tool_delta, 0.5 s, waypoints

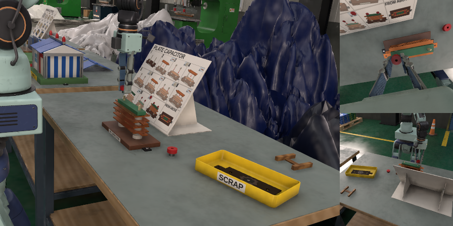R -127 297 1261, 1 100 0, 56 0 -83, 28. Base. Camera 457, 3 29 96, 100 -9 0

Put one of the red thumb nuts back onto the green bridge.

R500500505501499500472 B500500500
